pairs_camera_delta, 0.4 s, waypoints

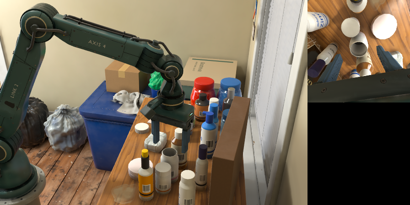R 44 109 912, 1 88 48, -86 -24 45, 76. Camera 656, -1 -88 -48

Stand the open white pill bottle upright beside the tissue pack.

position x=+0 y=+52 z=+29 rotation rx=+0.0 ry=+0.0 rz=+0.1
